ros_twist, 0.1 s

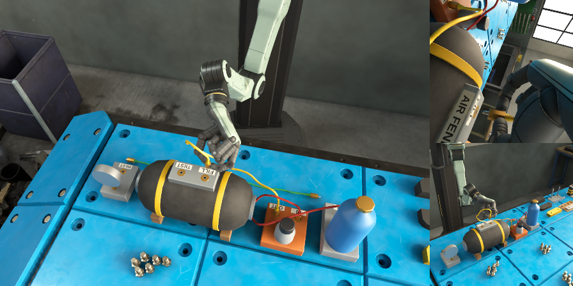R 714 -273 1044, 69 -58 -43, 64 76 0, 2, tips 23 40 128, 30 68 131, 8 54 76, -14 52 67. Base. Camera 1201 -238 1790, -60 -1 -80, 2 100 -3

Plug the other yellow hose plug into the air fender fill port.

twist: {linear: {x: 0.043, y: -0.026, z: -0.008}, angular: {x: 0.00, y: 0.00, z: 0.00}}
gripper: {position: 0.000}
thumb: {thumb_x: 0.000, thumb_y: 0.000, thumb_z: 0.000}
index: {index_x: 0.002, index_y: -0.007, index_z: -0.012}
middle: {middle_x: 0.000, middle_y: 0.000, middle_z: 0.000}
ring: {ring_x: 0.000, ring_y: 0.000, ring_z: 0.000}
cmd_vel: {linear: {x: 0.000, y: 0.000}, angular: {z: 0.00}}
